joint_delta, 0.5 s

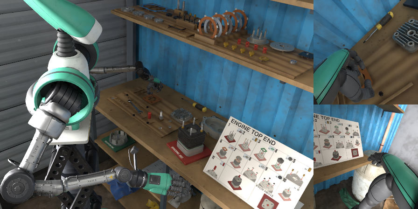R joints -42 36 9 129 -3 -25 67, 383 -293 166, 51 29 -81, 84 -38 39, 96, tips 15 -21 118, 21 115 119, 4 116 120, -12 116 116, -28 111 97. L joints -14 46 15 97 31 -57 27, 414 525 115, 0 1 -100, -89 -46 -1, 16, tips 17 -25 107, 17 -69 108, 6 -43 74, -10 -40 66, -22 -39 59. Torso joints 446. Base. Camera 184 -1098 1038, 13 84 -52, 99 -12 5

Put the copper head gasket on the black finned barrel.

R500500500500500500500499t500500500i500500500m500500499r500500500l500502499 L502490515323533620437499t500500500i500500500m500500501r500500500l500500500
